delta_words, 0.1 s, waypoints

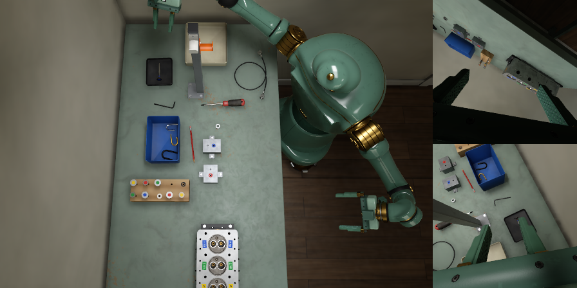R -199 1083 718, -19 84 -52, -97 -9 21, 45. L 459 1230 47, -85 53 4, 13 29 -95, 110. Base. Camera 1447, 0 97 24, 100 0 0

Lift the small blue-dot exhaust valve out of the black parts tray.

R left 33 down 97 tipaway 11 ccw 3 tipright 2 L right 0 B500500500
